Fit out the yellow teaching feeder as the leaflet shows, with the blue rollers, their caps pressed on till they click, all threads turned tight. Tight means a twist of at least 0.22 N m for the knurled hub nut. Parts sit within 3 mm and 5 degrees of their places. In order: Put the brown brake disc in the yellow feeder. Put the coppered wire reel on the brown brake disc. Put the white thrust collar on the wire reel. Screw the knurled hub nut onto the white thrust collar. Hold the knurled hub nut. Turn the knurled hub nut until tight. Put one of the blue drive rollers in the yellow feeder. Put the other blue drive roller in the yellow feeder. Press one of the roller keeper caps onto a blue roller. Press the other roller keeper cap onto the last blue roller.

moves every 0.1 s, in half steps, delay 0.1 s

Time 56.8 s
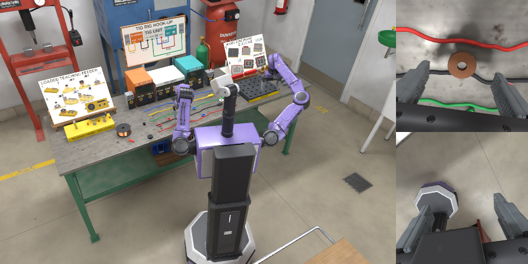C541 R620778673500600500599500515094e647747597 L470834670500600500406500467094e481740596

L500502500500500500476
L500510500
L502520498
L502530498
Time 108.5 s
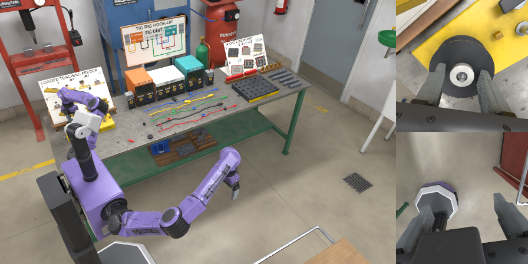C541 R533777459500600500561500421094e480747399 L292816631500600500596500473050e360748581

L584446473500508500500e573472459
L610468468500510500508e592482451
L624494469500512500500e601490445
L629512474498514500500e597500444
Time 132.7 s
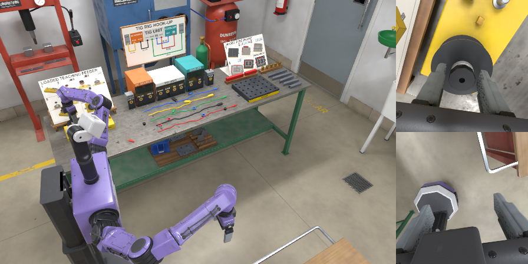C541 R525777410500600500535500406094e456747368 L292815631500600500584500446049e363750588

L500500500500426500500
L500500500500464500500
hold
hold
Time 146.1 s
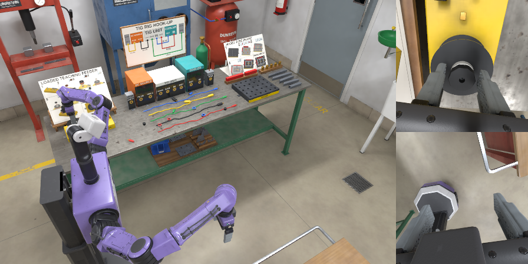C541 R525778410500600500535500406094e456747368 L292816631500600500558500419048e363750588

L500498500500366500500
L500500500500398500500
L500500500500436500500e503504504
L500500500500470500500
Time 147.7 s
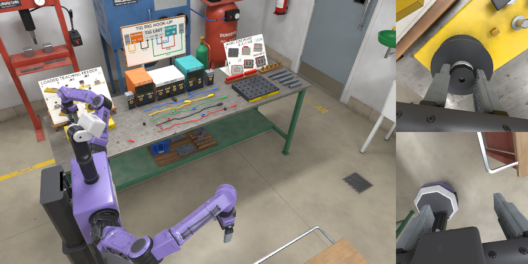C541 R525778410500600500535500406094e456747368 L292816631500600500585500447037e363750588

L500500500500638500500e500502500
L500500500500638500500
L500500500500638500500
L500500500500638500500e500498500
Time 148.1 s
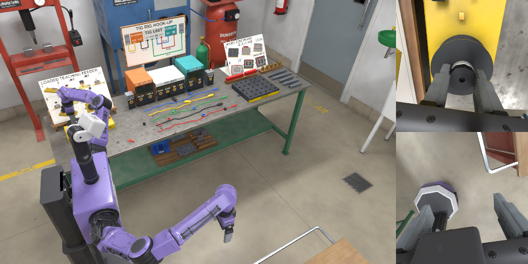C541 R525778410500600500535500406094e456747368 L292816631500600500518500402037e363750588

L500500500500638500500
L500500500502638500500
L500500500502638500500e500498498
L500500500502638500500
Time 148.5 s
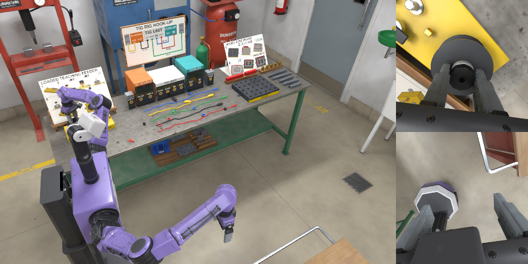C541 R525778410500600500535500406094e456747368 L292816631500600500439500421037e363749587

L500500500502638500500
L500500500502638500500e500496498
L500500500502638500500
L500500500502638500500
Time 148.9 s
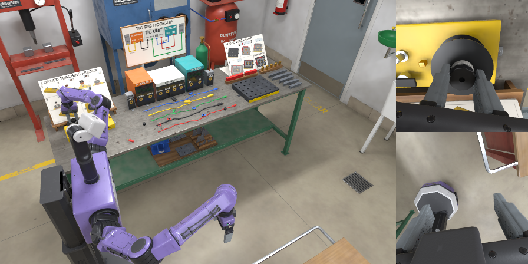C541 R525778410500600500535500406094e456747368 L292816631500600500400500492037e363749587

L500500500500638500500e497494496
L500500500500638500500
L500500500500638500500e498498498
L500500500500638500500
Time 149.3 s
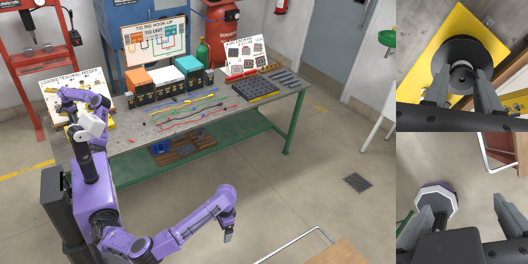C541 R525778410500600500535500406094e456747368 L292816631500600500427500568037e362748587

L500500500500638500500
L500500500500638500500e497494496
L500500500500638500500
L500500500500630500500
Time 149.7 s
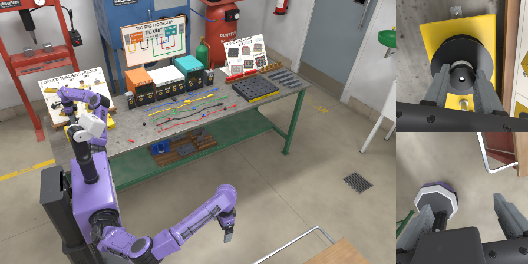C541 R525778410500600500535500406094e456747368 L292816631500600500501500600037e361747586

L500500500500592500500
hold
L500500500500516500500
hold
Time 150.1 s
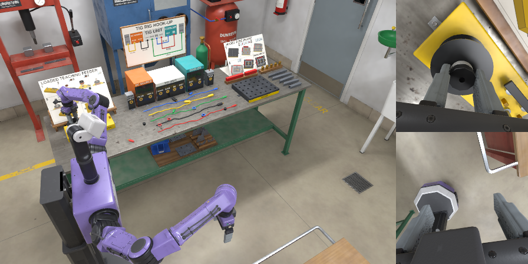C541 R525778410500600500535500406094e456747368 L292816631500600500539500592037e361745585

hold
L500500500502514500500e502504502
L500500500500524500500
L500500500500524500500
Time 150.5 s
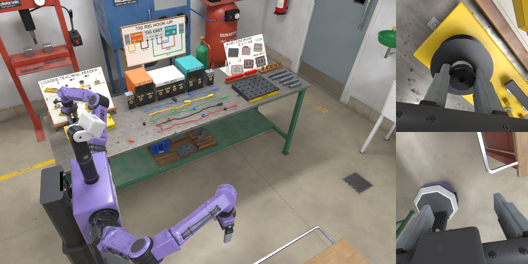C541 R525778410500600500535500406094e456747368 L292816631500600500544500590037e361746585

hold
hold
hold
L500500500500502500511
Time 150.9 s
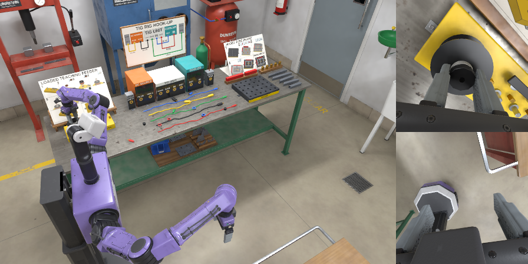C541 R525778410500600500535500406094e456747368 L292816631500600500549500587037e361746585

hold
L500496500
L500482500
L508466498
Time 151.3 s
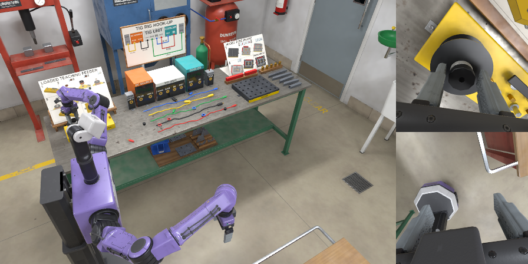C541 R525778410500600500535500406094e456747368 L292815631500600500550500587048e361746585

L540456496502494500500
L582458492500488500500e571468478
L623476492500482500500e604470471
L647496491500478500500e620478466
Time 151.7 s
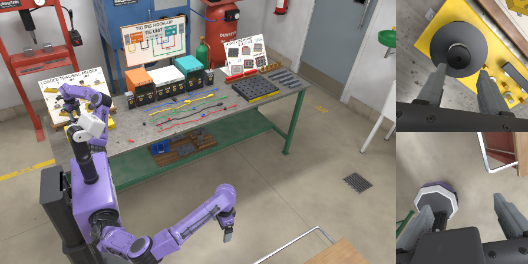C541 R525777410500600500535500406094e456747368 L303808630500600501545500590048e371741582

L657516491500476498500e620486460
L659524491498476498500e617494452
L657530491498476498500e608500448
L660532493498476498500e601504445
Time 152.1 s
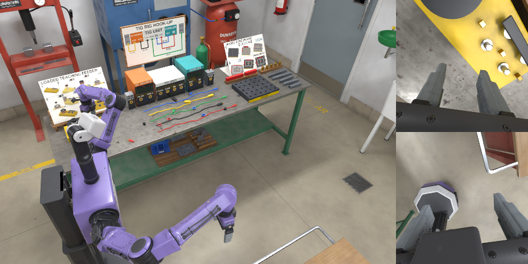C541 R525778410500600500535500406094e456747368 L330812629499600501532500595048e392739574

L658534493500476498500e593508443
L658534495500478498500e584512442
L652536496500478498500e574516442
L642534498500480498500e563516447
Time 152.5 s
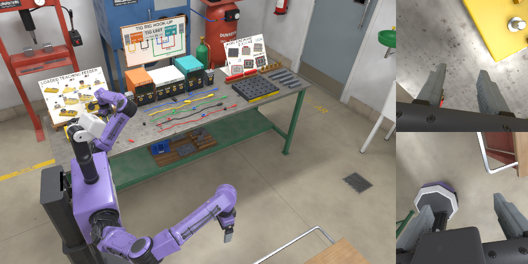C541 R525778410500600500535500406094e456747368 L357818628499600501518499598048e407741564

L612528498498482498500e545514460
L579518499500488498500e529510474
L541510500
hold
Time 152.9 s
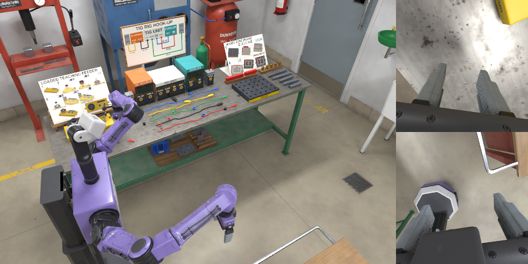C541 R525778410500600500535500406094e456747368 L373821628500600500510500599048e414743558

L504502499
hold
hold
L500500500
B505500502
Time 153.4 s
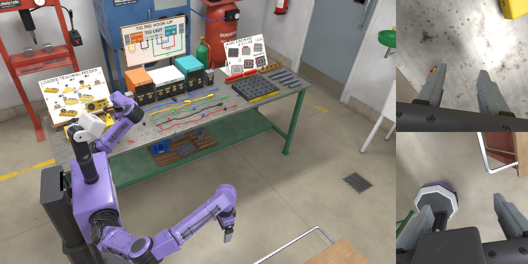C541 R525778410500600500535500406094e456747368 L373822628500600501510499600048e414743558

B513500505
B523500510
B532500514
B541501518
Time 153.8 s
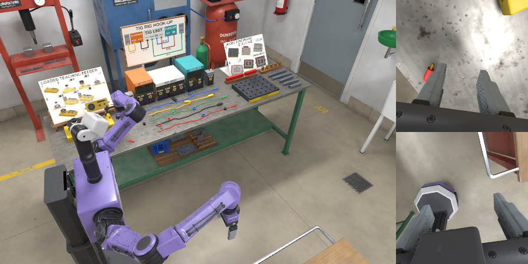C541 R533777416500600500537500407094e466747373 L377821630501600501508499600048e419743562

B550501521
B557501524
R503500504 L500502502 B563501525
B568502529
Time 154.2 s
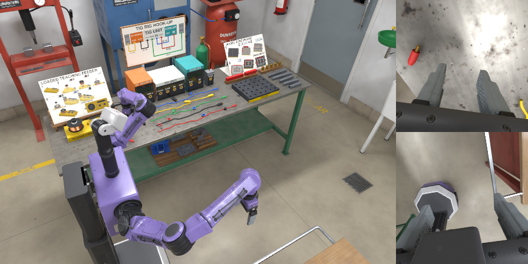C541 R556777435500600500543500409094e491747388 L386822639500600501501499600048e433743573

B572502531
B574502531
B575502530
B575502531
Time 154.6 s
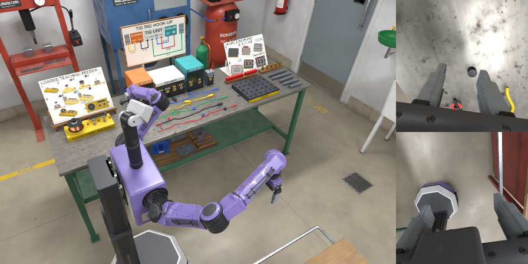C541 R585778463500600500550500414094e524747410 L398822651500600501493499600048e450743590

R500500500 B573502531
B570502529
B566502528
B561502525
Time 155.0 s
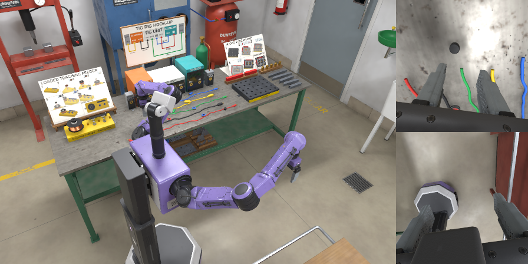C541 R611778492500600500557500418094e554747434 L408822664500600500484500599048e465743607

B554502522
B546501518
R497498495 L500498498 B538501514
B529501510
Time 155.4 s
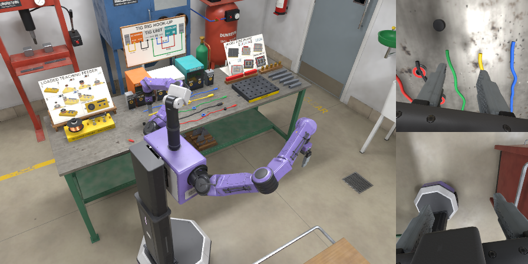C541 R627778513500600500562500421094e574747452 L415822673500600500479500598048e475743619

B519500507
B509500503
hold
L495498497
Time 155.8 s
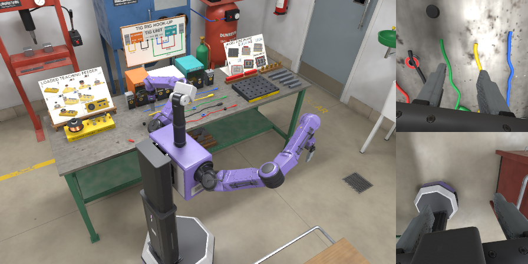C541 R631778518500600500563500422094e578747457 L417822676500600500478500597048e478743623

hold
R500500502
hold
hold
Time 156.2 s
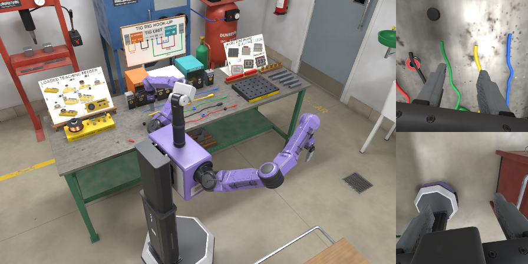C541 R630778518500600500563500422094e578747457 L416822676500600501477500597048e477743623

hold
L515502505500498500500
L535506513500494500500
L569510527500488500500
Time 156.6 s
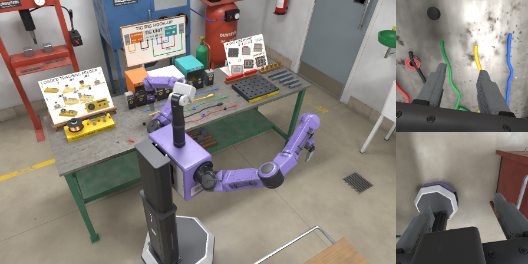C541 R630777518500600500563500422094e578747457 L418822676500600501476500597048e478743622

L595514536500484500500e537516482
L614516543500480500500e543522479
L623520545500480500500e541524482
L625520546500478500500e536524485
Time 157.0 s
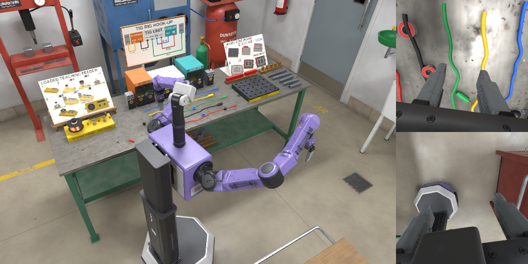C541 R630778518500600500563500422094e578747457 L436825683500600500466500594048e485746619

L626520548500478498500e530524488
L626518548500478498500e525526493
L626518548500480498500e520526498
L626518548500480500500e517530503
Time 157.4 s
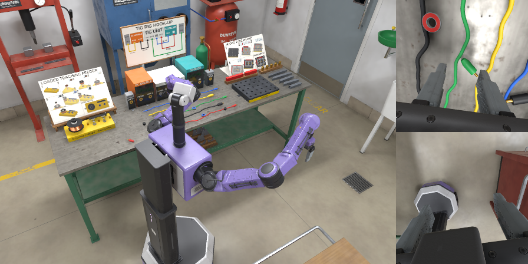C541 R630778518500600500563500422094e578747457 L458828692500600500454500589048e490751617

L625520546500478500500e512532508
L623520547502478500500e509536513
L617518544502480498500e504536518
L595514536502484498500
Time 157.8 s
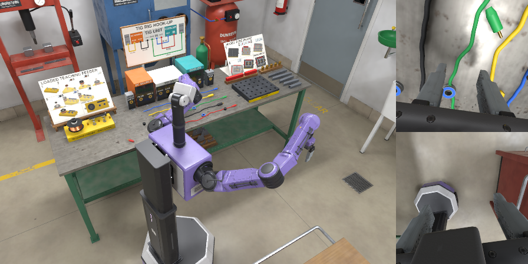C541 R630778518500600500563500422094e578747457 L480832700499600500443500582048e492757619

L566510526500488498500
L534504516
L513502506
L502500502
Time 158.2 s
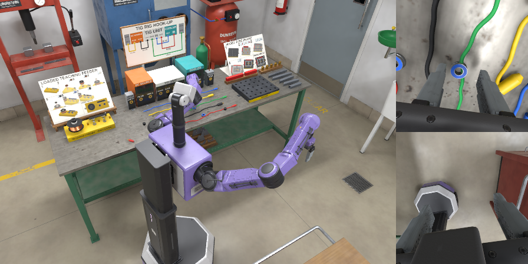C541 R630778518500600500563500422094e578747457 L489833703500600499438500579048e491760621

hold
hold
L504508501
L509518502
L511532504
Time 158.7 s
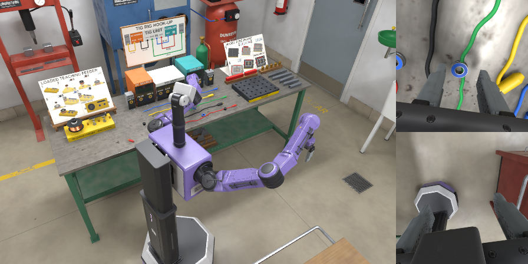C541 R630778518500600500563500422094e578747457 L489834703500600500438500579048e491761622

L509540504502500500500
L507540503
L504534501
L502520500
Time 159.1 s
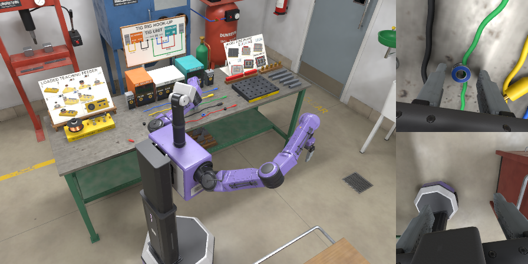C541 R630778518500600500563500422094e578747457 L491841704500600500438500579048e491764623

hold
hold
L500500500500500500460
L500500500500500500460
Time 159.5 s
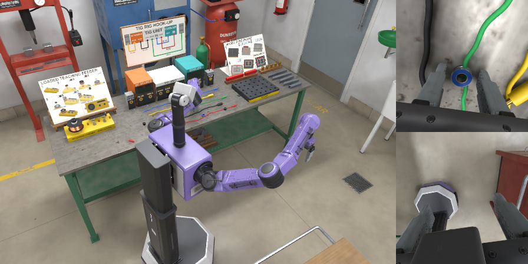C541 R630778518500600500563500422094e578747457 L491842704500600501438500579030e491765623

L500500500500500500470
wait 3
L500482500
L494464499e501486494
L461446487e502468487
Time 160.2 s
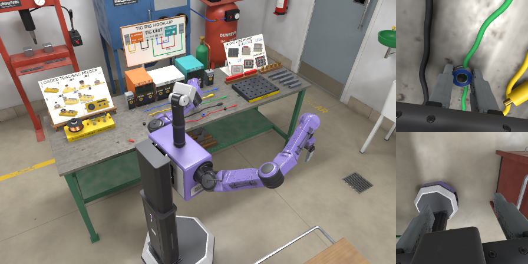C541 R630778518500600500563500422094e578747457 L491841704500600501438500579029e491763622

L421442473e500454480
L382446462e495446476
L362456454e490450482
L352466452e484456489
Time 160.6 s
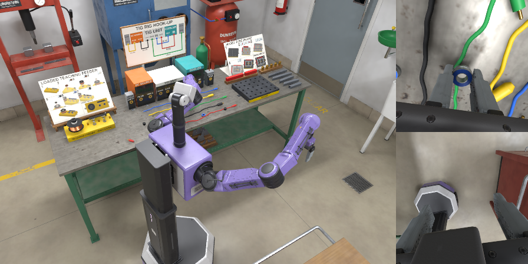C541 R630778518500600500563500422094e578747457 L477831700501600501438500579029e491755618

L349472450e479462498
L349474450e473466505
L347476449e468470513
L347478449e461474518
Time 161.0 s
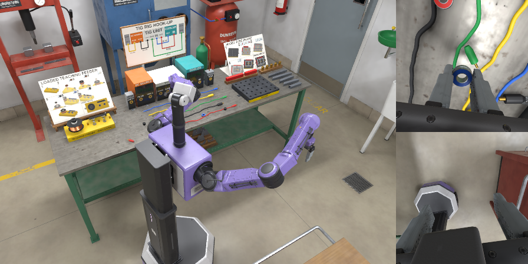C541 R630778518500600500563500422094e578747457 L452826691501600501438500579029e487749619

L345478449e454478525
L347480451e449480529
L347480451e442482534
L347482451e434486536
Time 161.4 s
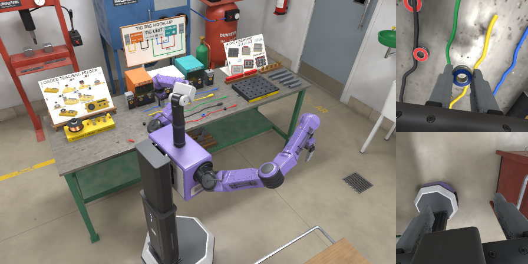C541 R630778518500600500563500422094e578747457 L425822683501600501438500579029e478745623

L347482451e426488537
L347482451e420490536
L347480451e411492536
L347482451e405496533
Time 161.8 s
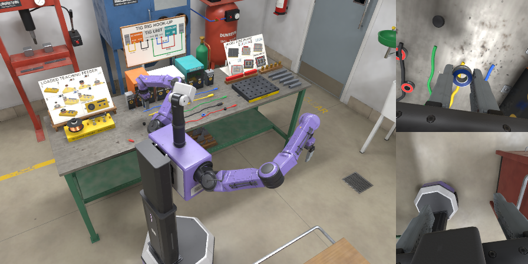C541 R630777518500600500563500422094e578747457 L399819674501600501438500579029e464742630

L347482451e398500528
L347484451e392504523
L347484451e385508519
L346484451e380512512
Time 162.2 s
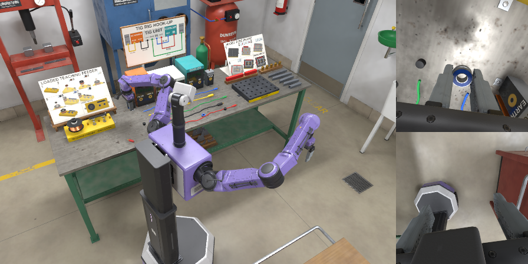C541 R630778518500600500563500422094e578747457 L373816665501600500438500579029e445743634

L347484451e376518504
L352484452e377522496
L363486456e384526488
L391490465
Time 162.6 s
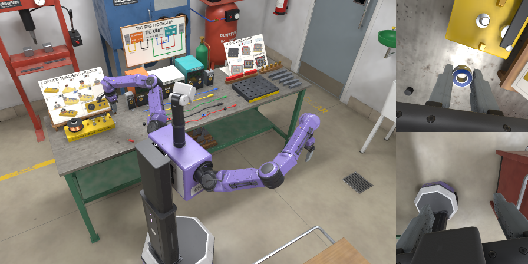C541 R630777518500600500563500422094e578747457 L347813657501600500438501579029e423746634

L424494476
L459496488
hold
hold
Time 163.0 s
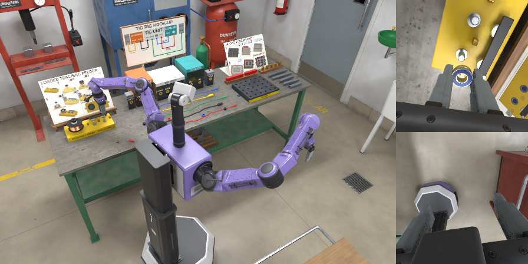C541 R630777518500600500563500422094e578747457 L334812653501600500438500579029e415748632

hold
L500500500
L500502500
L500512498
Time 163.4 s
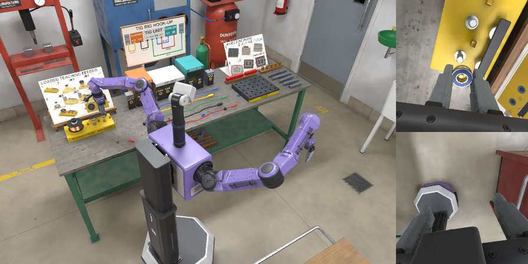C541 R630777518500600500563500422094e578747457 L334812653500600500438500579029e415748632

L501526496
L501548496
L501562496
L501558496
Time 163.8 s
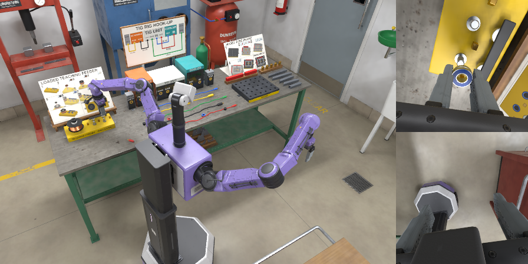C541 R630778518500600500563500422094e578747457 L334819652500600500438500579029e414750633

L502544498
L502536500e500520510
L502536500e500518508
L500534500
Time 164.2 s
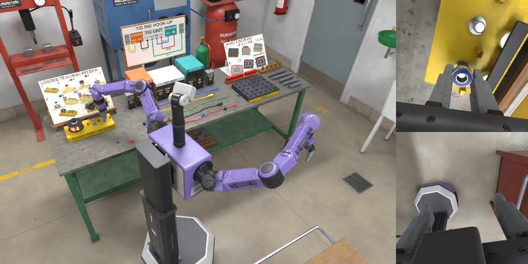C541 R630778518500600500563500422094e578747457 L334827652500600500438500579029e414753634

L500530500
L500518500
L500508500
hold
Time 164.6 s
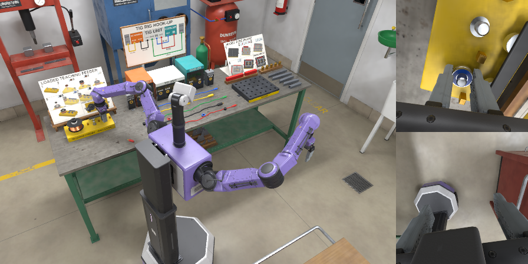C541 R630777518500600500563500422094e578747457 L334831652500600500438500579029e414754635

hold
hold
L500502500500500500510
L500502500500500500507
hold
